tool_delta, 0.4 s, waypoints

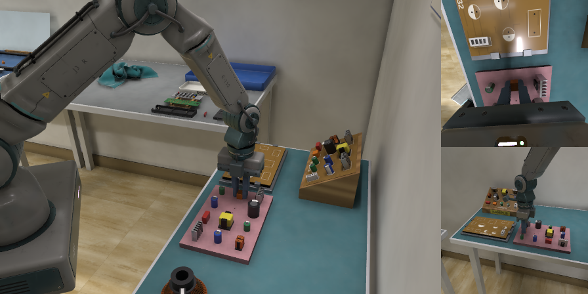R 44 586 789, 0 100 0, 94 0 -34, 15. Camera 616, -1 49 87, 100 2 0

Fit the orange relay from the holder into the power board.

R503500459500500500485
